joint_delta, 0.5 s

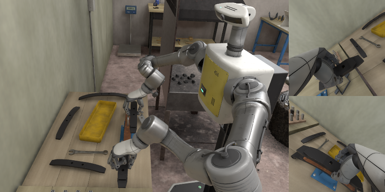R joints 36 54 -40 141 -147 106 -102, 442 -189 192, 0 0 -100, 98 -18 0, 31, tips 15 26 134, 26 73 136, 7 74 135, -11 74 131. L joints 71 70 -96 137 27 -63 93, 545 193 213, 0 0 -100, -98 18 0, 31, tips 14 -25 134, 26 -72 135, 6 -72 135, -11 -46 60. Torso joints 814. Base. Camera 624 850 939, -19 -83 -52, -98 19 5

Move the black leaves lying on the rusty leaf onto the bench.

R594421215465386493689485t503543482i496476491m499486494r500492497 L502502501503502499500485t506456482i497522492m500521491r500500501 B500500500
